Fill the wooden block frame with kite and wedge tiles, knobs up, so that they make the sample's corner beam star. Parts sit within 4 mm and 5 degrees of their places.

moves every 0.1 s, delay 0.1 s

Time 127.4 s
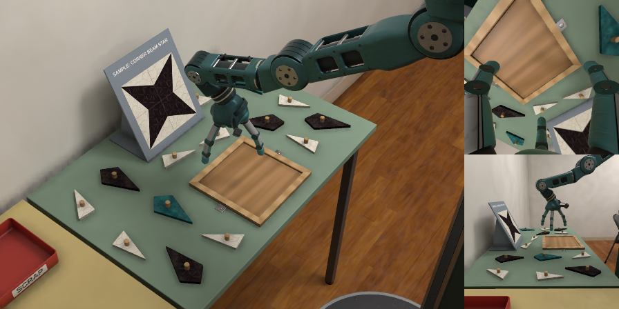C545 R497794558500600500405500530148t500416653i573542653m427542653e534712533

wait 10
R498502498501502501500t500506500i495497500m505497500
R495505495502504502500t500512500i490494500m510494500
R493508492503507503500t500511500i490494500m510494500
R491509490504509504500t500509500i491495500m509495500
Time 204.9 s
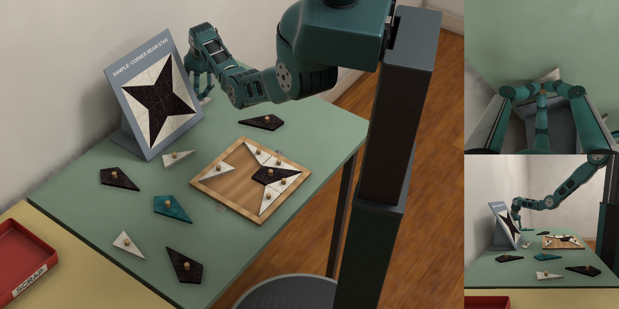C545 R471819641490599486508487401008t500490651i511507652m489507652e508760573

R500494500t500507496i488493493m512494493
R500486500i489494494m511494494
R500478500
R500475499t500507497
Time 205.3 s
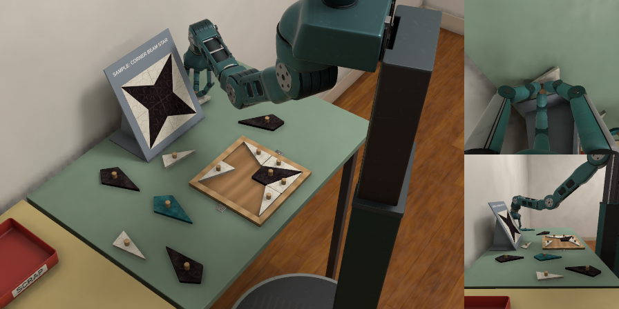C545 R471814641490599486508487401008t500489651i511507652m489506652e508760573

R500483500i488494494m511494494
R500493500
hold
hold
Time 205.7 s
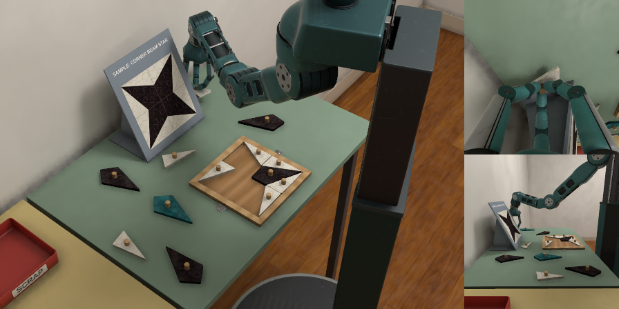C545 R471809641490599486508487401008t500489652i511507652m489506652e508760573

R506499508t500506497i490495494m510495495
R512498517m509495495
R514499521
R513501519i490495495m509495495
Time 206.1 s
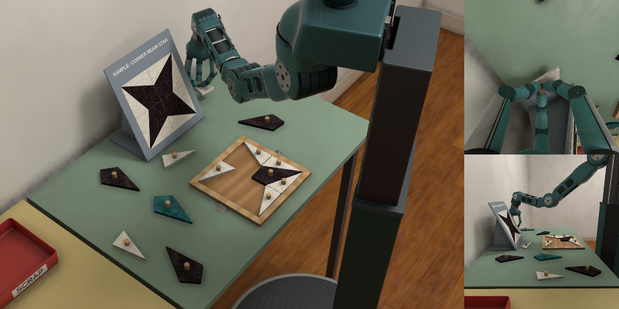C545 R475809646490599486508487401008t500489652i511507652m489507652e509756577

R508501511
hold
hold
hold
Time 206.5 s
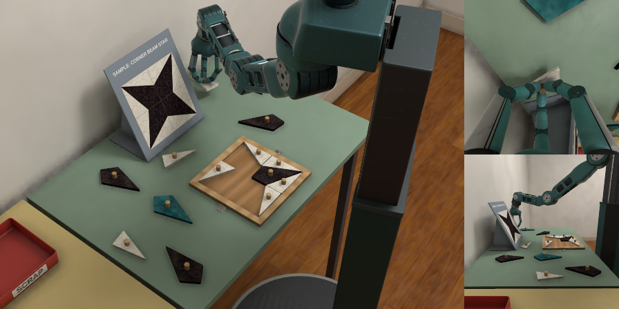C545 R477809649490599486508487401008t500489652i512507652m489507652e510754579

R500500500 B499500500
B490500500
B475500500
B461500500
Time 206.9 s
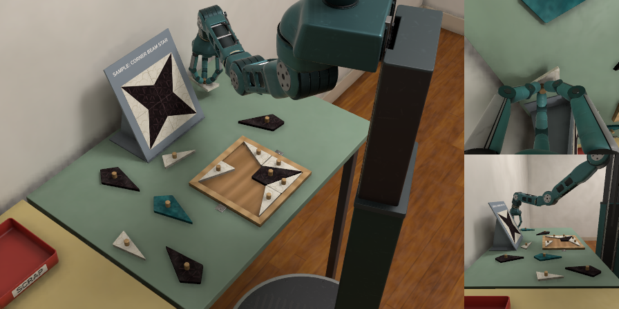C545 R480810648491599486508486401008t500489652i512507652m489507652e514754578

B455500501
B459500501
B473500501
hold
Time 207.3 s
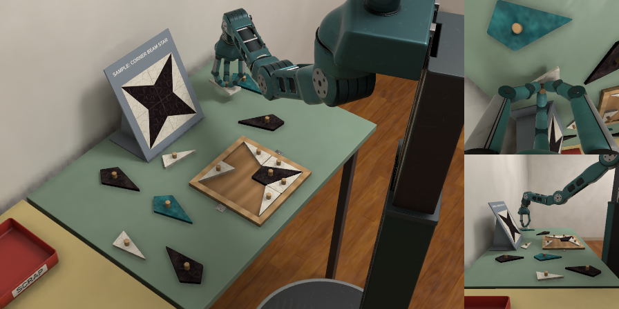C545 R497808643489598486508487401008t500489652i512507652m489507652e529754573

hold
hold
Ri489495494m510496495
Ri489495494m510496495
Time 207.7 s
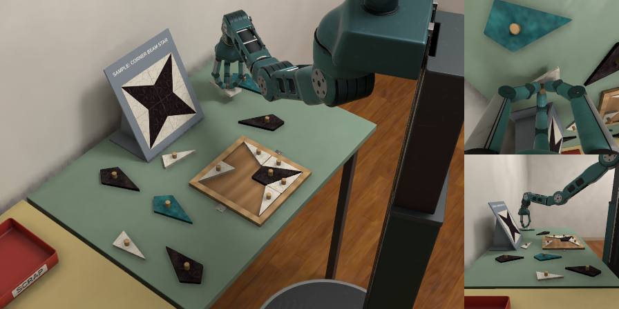C545 R495810643491599486508487401008t500489652i512507652m489507652e529754573

Ri489495494m510496495
Ri489495494m510496495
Ri489495494m510496495
Ri489495494m510496495
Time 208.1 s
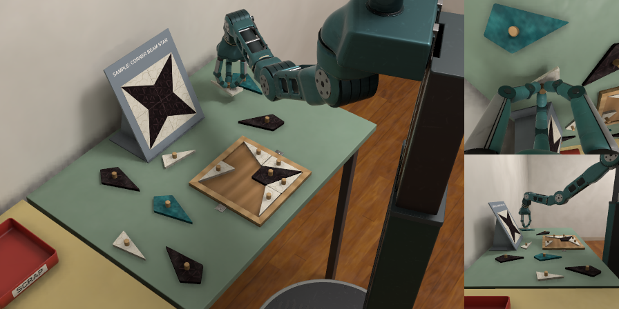C545 R495810643490599486508487401008t500489652i512507652m489507652e529754573

Ri489495494m510496495
Ri489495494m510496495
R500496497i489495494m510496495
R499494493i489495494m510496495
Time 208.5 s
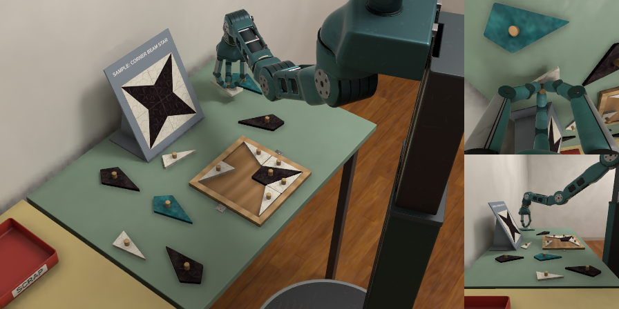C545 R496809643490599486508487401008t500489652i512507652m489507652e529755573

R498492486500499500500i489495494m510496495
R499493479i489495494m510496495
R499493474500499500500i489495494m510496495
R498495470500499500500i489495494m510496495
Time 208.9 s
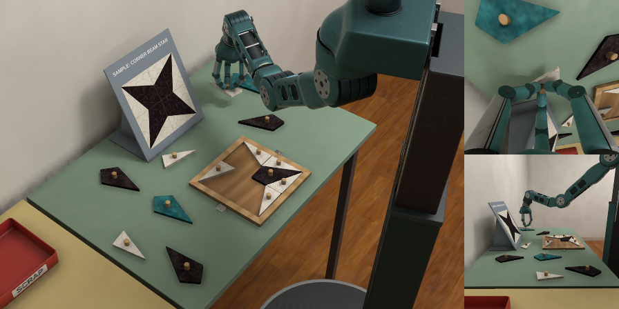C545 R495806635490599486509487401008t500489652i512507652m489507652e530761567

R496496467500498499500i489495494m510496495
R496498465500498499500i489495494m510496495
R495499462i489495494m510496495
R495500458500498500500i489495494m510496495
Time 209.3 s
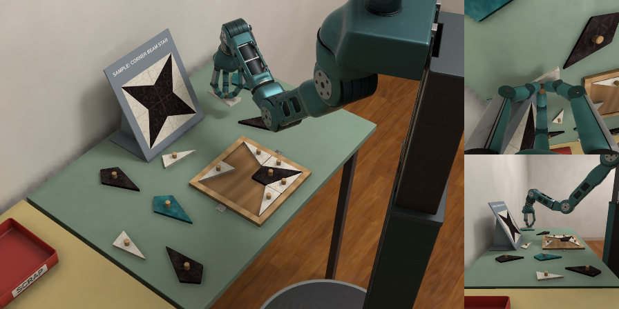C545 R494805621491599487511488401008t500489652i511507652m489507652e530770557

R494500454i489495494m510496495
R493500452500498500500i489495494m510497495
R492500449500498500500i489495494m510497495
R493500447500497499500i489495494m510497495
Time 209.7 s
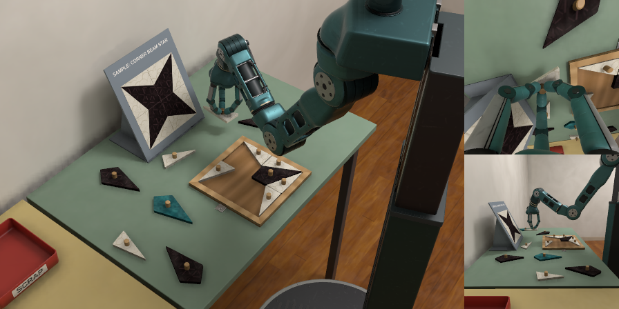C545 R491805601491599488514490402008t500489652i511507652m489507652e532778544

R494500446500497499500i489495494m510497495
R495500446i489495494m510497495
R496500445500498500500i489495494m510497495
R497500446500497500500i489495494m510497495
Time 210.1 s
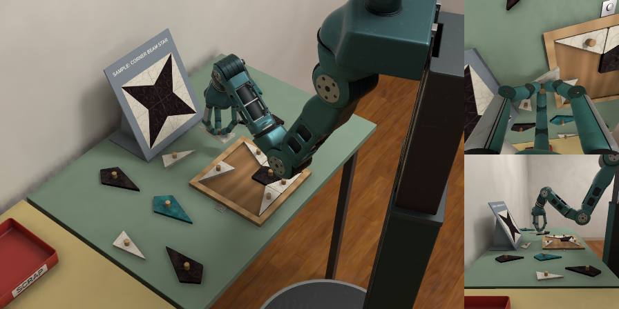C545 R489804579492599489517491402008t500489652i511507652m489507652e535784530

R499500445500497499500i489496494m511497495
R501501445500498499500i489496494m511497495
R504503446500498499500i489496494m511497495
R506506448499497500500i489496494m511497495
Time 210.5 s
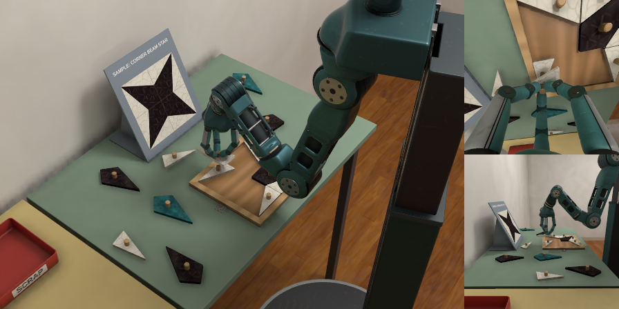C545 R490805556493599491520492402008t500489652i511507652m489507652e542787518

R507509458499498500500i489496494m511497495
R506512471i489496494m511497495
R503515485500499500500i488495494m511497495
R501516495i488495494m511497495
